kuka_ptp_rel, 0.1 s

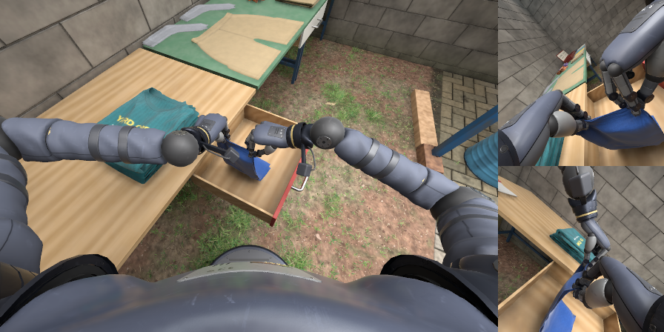R joints 39 43 -56 119 67 -43 -13, 439 -11 903, 12 35 -93, 31 87 37, 0, tips 15 38 125, 23 49 125, 6 50 126, -10 43 56, -22 42 51. L joints 77 45 -102 130 13 -69 88, 489 80 911, 29 -9 -95, -91 27 -31, 0, tips 16 -42 126, 27 -50 126, 6 -51 127, -10 -43 56, -22 -42 51. Torso joints 687. Base. Head 0 60. Camera 117 0 1382, 50 0 -87, 0 -100 0

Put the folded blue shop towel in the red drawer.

R: PTP_REL {A1 -0.98, A2 -0.15, A3 -0.36, A4 0.44, A5 -1.63, A6 0.42, A7 0.47}
L: PTP_REL {A1 -1.02, A2 0.46, A3 -0.43, A4 0.49, A5 -1.52, A6 -0.14, A7 0.41}
